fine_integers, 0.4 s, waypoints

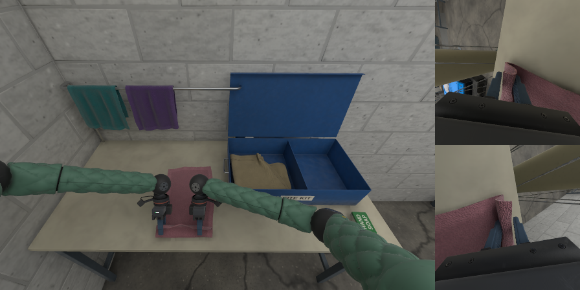R 481 80 32, -62 0 -79, -79 0 62, 25. L 481 249 31, -62 -1 -79, 79 0 -62, 25. Base. Head 0 43. Camera 146 4 868, 73 0 -69, 0 -100 0
48054,8022,3174,18389,-18382,-6290,2471,48095,24914,3123,-18322,-18432,6408,2506,0,0,0,13,7492

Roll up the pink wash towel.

50466,8092,5013,18350,-18342,-6357,3075,50498,24864,5029,-18326,-18439,6355,2941,-7,-8,-8,136,7457
